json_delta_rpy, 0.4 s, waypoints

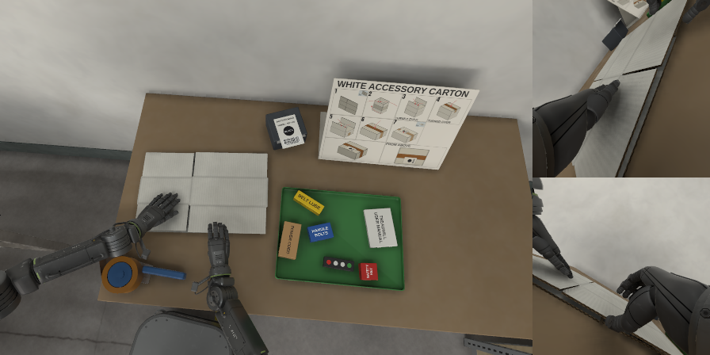R 554 -102 41, 67 37 -64, 66 10 75, 40, tips 13 13 104, 18 65 106, 3 66 105, -10 66 102, -23 68 92. L 569 83 -14, 15 -1 -99, -91 38 -14, 25, tips 47 -88 62, 22 -121 81, 3 -130 84, -15 -121 83, -34 -103 71. Base. Camera 431 -308 1066, 31 7 -95, 22 -98 0

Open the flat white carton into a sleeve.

{"right": {"position": {"x": 13.1, "y": 2.3, "z": -10.8}, "rotation": {"roll": -0.1, "pitch": 0.1, "yaw": 0.0}, "grip": 0.50, "thumb": {"thumb_x": -0.1, "thumb_y": -0.4, "thumb_z": 0.3}, "index": {"index_x": 0.0, "index_y": 0.2, "index_z": 0.0}, "middle": {"middle_x": 0.0, "middle_y": -0.5, "middle_z": 0.3}, "ring": {"ring_x": 0.0, "ring_y": -0.3, "ring_z": 0.0}, "little": {"little_x": 0.1, "little_y": 0.5, "little_z": 0.0}}, "left": {"position": {"x": -3.2, "y": 1.7, "z": -8.1}, "rotation": {"roll": 0.9, "pitch": 2.2, "yaw": 0.1}, "grip": 0.13, "thumb": {"thumb_x": 0.0, "thumb_y": -0.2, "thumb_z": 0.0}, "index": {"index_x": 1.2, "index_y": 6.2, "index_z": 5.6}, "middle": {"middle_x": 1.1, "middle_y": 18.5, "middle_z": 16.0}, "ring": {"ring_x": -0.2, "ring_y": 0.7, "ring_z": 1.0}}, "base": {"forward": 0.0, "left": 0.2, "turn_left": 0.0}}
